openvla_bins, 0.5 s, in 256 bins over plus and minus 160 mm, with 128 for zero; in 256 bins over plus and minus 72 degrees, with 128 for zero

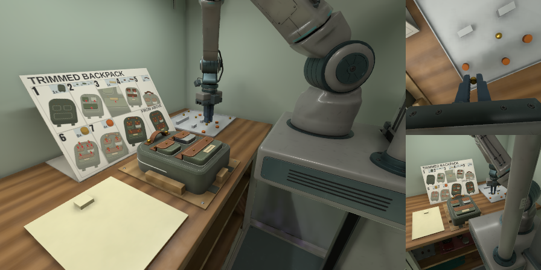R 24 -68 798, -3 92 40, 75 -25 62, 11. Base. Camera 324, 3 -92 -40

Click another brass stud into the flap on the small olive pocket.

85 124 43 128 117 123 0 128 128 128
